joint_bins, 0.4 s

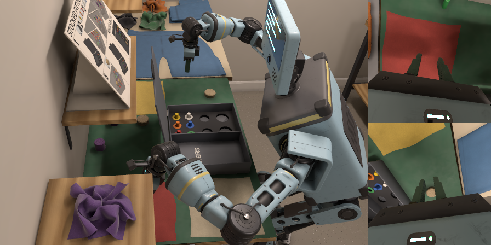R joints 143 43 -90 86 -80 100 -147, 587 -267 141, 6 1 -100, 20 -98 0, 22. L joints 128 68 -80 104 74 -85 48, 588 420 81, 41 11 -90, 23 -97 -1, 40. Torso joints 260. Base. Camera 284 1167 1126, 15 -73 -67, -97 -24 3

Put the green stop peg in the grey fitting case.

127 128 128 128 128 127 128 51 124 101 128 74 124 138 106 93 129 128 128 128
